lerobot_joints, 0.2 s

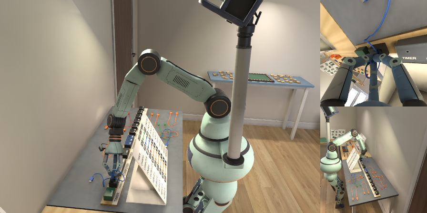R joints -4 50 104 61 40 96, 464 174 71, -5 56 -82, -84 -47 -27, 4, tips 0 -11 146, 7 4 145, -10 6 146. Torso joints 313. Base. Camera 191 1072 843, 6 -91 -41, -100 -8 4
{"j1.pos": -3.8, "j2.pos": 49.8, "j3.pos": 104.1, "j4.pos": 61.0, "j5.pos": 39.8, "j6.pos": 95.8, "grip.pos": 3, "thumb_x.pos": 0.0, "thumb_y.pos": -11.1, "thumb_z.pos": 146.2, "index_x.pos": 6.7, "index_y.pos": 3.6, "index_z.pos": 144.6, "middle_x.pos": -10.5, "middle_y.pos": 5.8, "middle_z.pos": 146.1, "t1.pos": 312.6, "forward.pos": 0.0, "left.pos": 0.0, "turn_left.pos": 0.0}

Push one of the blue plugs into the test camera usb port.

{"j1.pos": -3.4, "j2.pos": 49.9, "j3.pos": 104.0, "j4.pos": 60.8, "j5.pos": 40.0, "j6.pos": 95.7, "grip.pos": 0, "thumb_x.pos": -1.0, "thumb_y.pos": -2.0, "thumb_z.pos": 141.3, "index_x.pos": 5.6, "index_y.pos": 3.3, "index_z.pos": 144.3, "middle_x.pos": -2.1, "middle_y.pos": -4.1, "middle_z.pos": 140.0, "t1.pos": 312.6, "forward.pos": 0.0, "left.pos": 0.0, "turn_left.pos": 0.0}
